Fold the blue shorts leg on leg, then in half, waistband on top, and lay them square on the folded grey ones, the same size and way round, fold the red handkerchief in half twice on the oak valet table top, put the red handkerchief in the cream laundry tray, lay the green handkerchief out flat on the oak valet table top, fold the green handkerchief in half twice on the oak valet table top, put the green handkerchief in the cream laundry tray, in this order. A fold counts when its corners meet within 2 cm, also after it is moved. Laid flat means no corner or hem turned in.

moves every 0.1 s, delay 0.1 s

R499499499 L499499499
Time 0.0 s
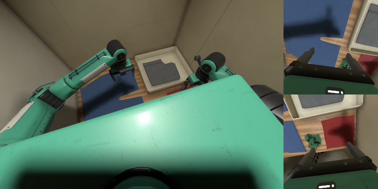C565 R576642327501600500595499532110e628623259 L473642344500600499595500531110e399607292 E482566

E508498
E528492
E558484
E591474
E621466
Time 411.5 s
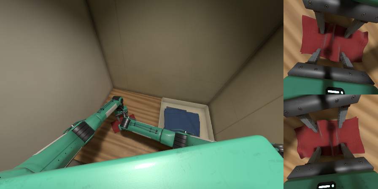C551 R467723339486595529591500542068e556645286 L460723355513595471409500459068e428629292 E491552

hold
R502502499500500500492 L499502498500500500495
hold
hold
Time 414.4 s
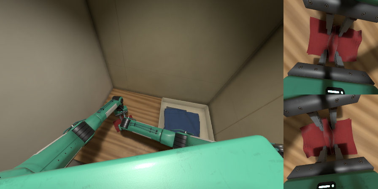C551 R467723339486594530591500542025e556645286 L460723355513595471409500459025e428629292 E491552

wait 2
R501503499499500499496 L500502498500500500496
hold
R502502499500500500497 L500502498500500500497
hold
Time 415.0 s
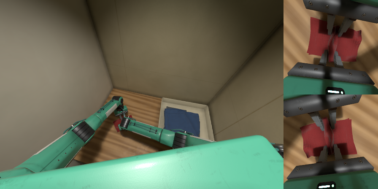C551 R467723339486595529591500542019e556645286 L460723355513595471409500459019e428628292 E491552

R501502499500500500496 L499501498500500500496
hold
L500502498500500500497
hold
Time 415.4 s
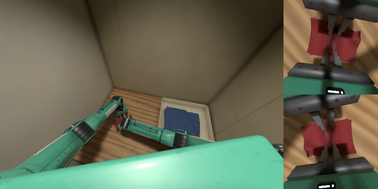C551 R467723339486595529591500542016e556645286 L460723355513595471409500459014e428629292 E491552

R501503499500500500496 L500502498500500500496
L500501498
R502502499500500499497 L500501498500500500497
L500502498500500500497
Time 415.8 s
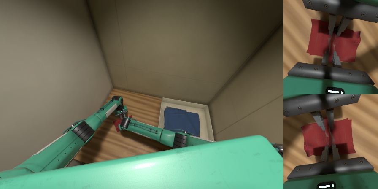C551 R467723339486595529591500543011e556645286 L460723355513595471409500459013e428629292 E491552

R501502499500500500497 L500502498500500500505
hold
R502502499500501500497 L500501498
hold
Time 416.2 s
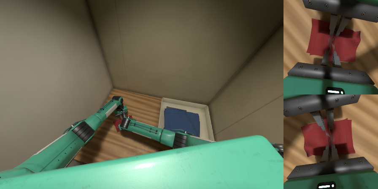C551 R467723339486594530591500542004e556645286 L460723355513595471409500459012e428629292 E491552

hold
L500502498
hold
R501503499500500499505
hold
L500501498
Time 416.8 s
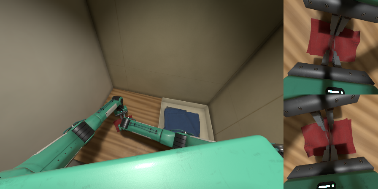C551 R467723339487594530591500542004e555645286 L460723355513595471409500459012e428629292 E491552

R502503499499500500500
hold
hold
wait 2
R502499499 L500498498
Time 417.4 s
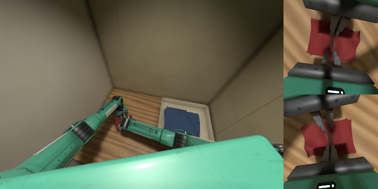C551 R467723339486595529591500542004e556645286 L460723355513595471409500459012e428629292 E491552

R502496499 L500494498
R501491500 L500489499
R501487499 L500486499
R501485499 L500484499500499499500
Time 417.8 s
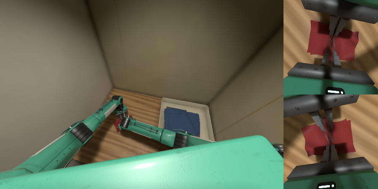C551 R468720339487595529591500542004e557645285 L460720354513595471409500459012e426629290 E491552

R501485499501499499500 L500484499
R501484500 L501484500500499498500
R502485500501499499500 L502485500
R503487500500499499500 L501486499501499499500
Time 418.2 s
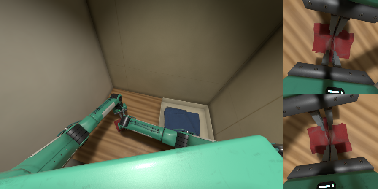C551 R468714339487595530590499543004e558645286 L460714355515595471410502457012e422630289 E491552

R503488499500499498500 L502487499
R502490499 L502490499500499499500
R502493499 L502493500
L501496499
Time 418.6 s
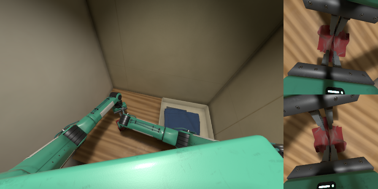C551 R469710339489595530590497544004e560644287 L461709355517594472410503456012e419630287 E491552

R501498500
L500499499
R500499499
hold
hold
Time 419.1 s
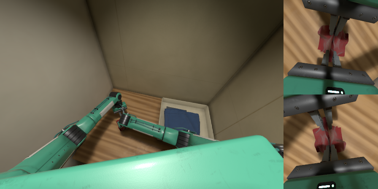C551 R469709340489595530590497544004e560644287 L461709355517594472410503456012e419630287 E491552

R502493499501499499500 L501493499501499499500
R504486500502497497500 L502486499502498497500
R506480500503495496500 L503480500503496495500
R506477500504494494500e505494512 L504478500503495494500
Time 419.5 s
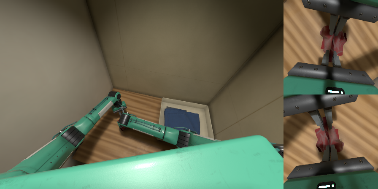C551 R470706340490594531588494546004e561644288 L462706355520594474411506454012e417630286 E491552

R508481501505494493500 L505481500504494493500
R509488503506494491500 L506488500506494491500
R510493503506494490500 L506492500507493491500
R509493502507494490500 L506494500507493491500
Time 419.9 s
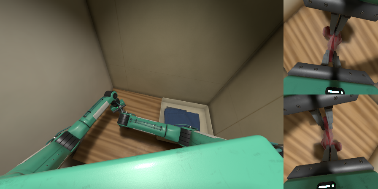C551 R473699341497592538583480553004e563642292 L464699355532593483417519448012e411633280 E491552

R510495501507494491500 L506495500507494490500
R510495502507494491500 L507495500507494490500
R510495503507494491500 L507495500507494491500
R510496503507493490500 L506496500507493491500
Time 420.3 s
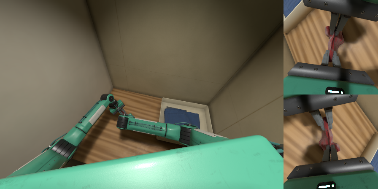C551 R477697342506588547574464557004e564641294 L466697356546589496426536443012e408637273 E491552

R510497502507493490500 L506497499507493490500
R509497502508494491500 L506497499508494490500
R509498502508494492500 L506497499509494491500
R509498502508494492500 L505498499509493492500
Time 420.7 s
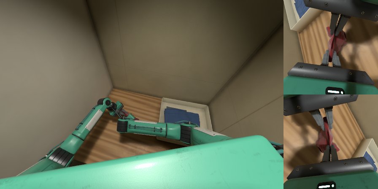C551 R481696343513580559561447559004e565639297 L469696356558580512439553442012e407641262 E491552

R509498502509494492500 L505498499509493493500
R508498502509493493500 L505498499509493493500
R508499502509493493500e504496507 L505499499509493493500
R508499502509493493500 L505499499509493493500
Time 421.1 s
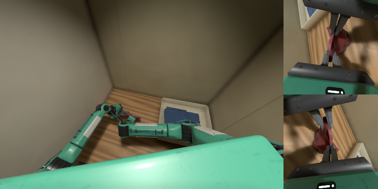C551 R484696345514570570549434557004e567638299 L471696356564571528451566444012e408645252 E491552

R508499502510493493500 L505500498509494493500
R507500501509493493500 L505500498509494493500
R507500501509494493500 L505500498510493493500
R507500501509494493500 L504500497509493493500
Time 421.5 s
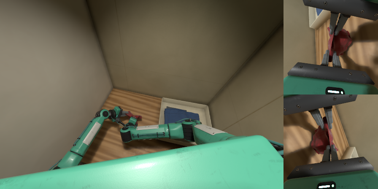C551 R487696346514559580536422551004e568637300 L472696356568560543463578449012e410648244 E491552

R506501501509494494500 L503501497508494494500
R505501501508495494500 L503501497507495494505
R504501501506496496500 L503500498506495495500
R503500500504497497500 L502500498505496497500
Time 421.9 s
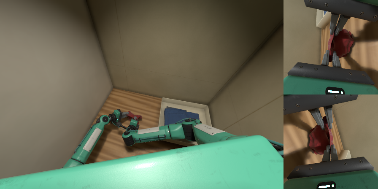C551 R488696346512548587526414544004e569637301 L473696355569549554474586455011e414650237 E491552

hold
hold
hold
hold
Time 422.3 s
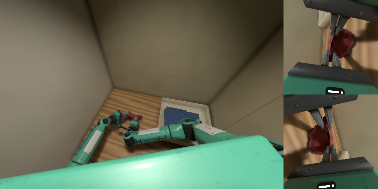C551 R489696346511547588524413543004e569637301 L474696355568547556476587457011e414650236 E491552

hold
L502499499
hold
hold
hold
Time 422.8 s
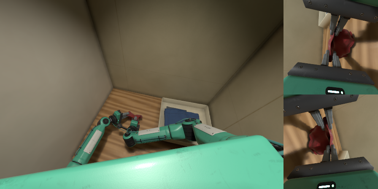C551 R489696346511547588524413543004e569637301 L474696355568547556476587457011e415650236 E491552

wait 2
R501500499 L500500499
R500503498 L499503498
R499507496 L499507497
R498510494 L497510495
R497512492500499500500 L496512492
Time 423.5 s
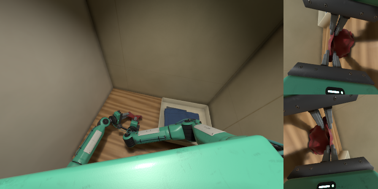C551 R489698346511547588524413543004e568637300 L474698354568547556476587457011e415650236 E491552

R496512489 L494512489
R495511487e490503495 L494511487
R493509486 L493509485
R492507485 L492507485
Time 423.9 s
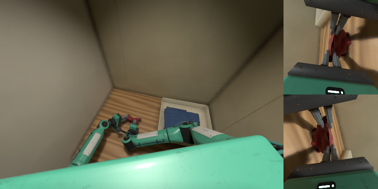C551 R486704341511547588524413543004e564639297 L471704350568547556476587457011e414650232 E491552

R493507484 L492507485
R493508484 L492508484499500500500
R493509485499500500500 L493509485
R493510486498500501500 L493510486498500501500
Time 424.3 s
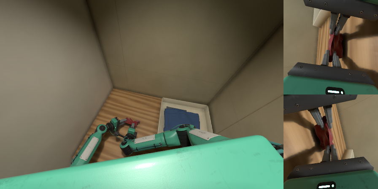C551 R483707335511547588524413544004e560642293 L468707344568547556476587456011e412650227 E491552

R494511486498500501500 L493511486
R494511487498500501500 L493511487498500501500
R494512486497500502500 L493512486497500502500
R493512486496500502500 L493512486496500503500
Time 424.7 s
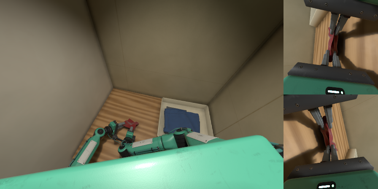C551 R480712330510550586525415546004e557644289 L465712338567550555475585454011e411650224 E491552

R494510487495500503500 L494510487495500503500
R495509488494500503500 L495509489494500503500
R497508491495500503500 L496507491495500503500
R498505493496500502500 L497505493496500502500
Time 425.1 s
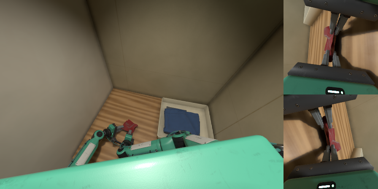C551 R477717325508557582528420553004e556645286 L462717334565557551471580447011e409649222 E491552

R499502496
Re499499503
L501499499
hold
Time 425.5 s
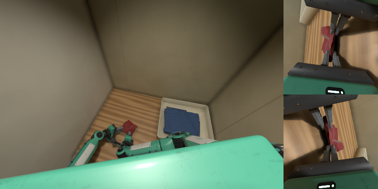C551 R476718324507559581529422555004e556645287 L461718332565559549471578445011e408649222 E491552

hold
hold
R502499499
hold
hold
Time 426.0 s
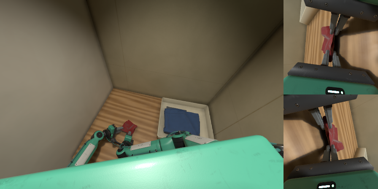C551 R477718324507559581529422555004e556645287 L461718332565558549471578445011e408649222 E491552

hold
R499502496497500502500 L499502497498501503500
R497505494494501504500 L498505494495501505500
R497506494494501504500 L497505493494500504500
R498504495495500503512 L498504494495499503510
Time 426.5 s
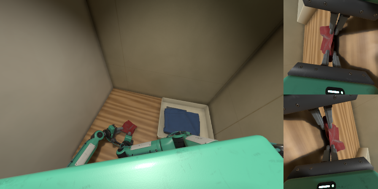C551 R476719323506562578532425558004e556645286 L461719331563562547467575443011e407648222 E491552

R500500498 L500500498497500502508
R502497501499500501520 L501499499499501501508
R503496502 L502497501
R502498501500500500505 L502496502500500500510
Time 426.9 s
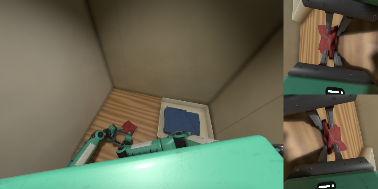C551 R475719322504566575534428561025e558645287 L460719331561566544466572440027e406648223 E491552

R503497502500500500500 L502497502
R502498502 L501497501
L501497501
R501498500
